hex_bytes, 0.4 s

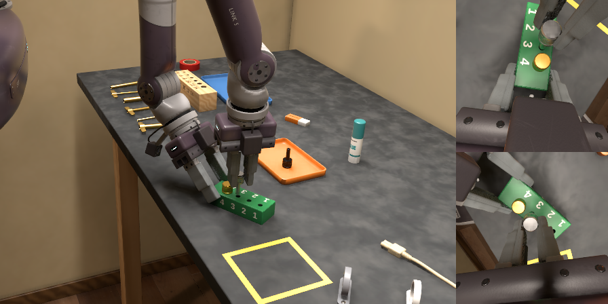R 43 507 886, -3 99 12, 96 -1 27, 19. L 8 558 927, 54 75 -38, -57 0 -82, 44. Camera 583, 2 46 89, 100 -4 0

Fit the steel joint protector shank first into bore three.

7F47FF82A800800800FC2800800800800800800A24
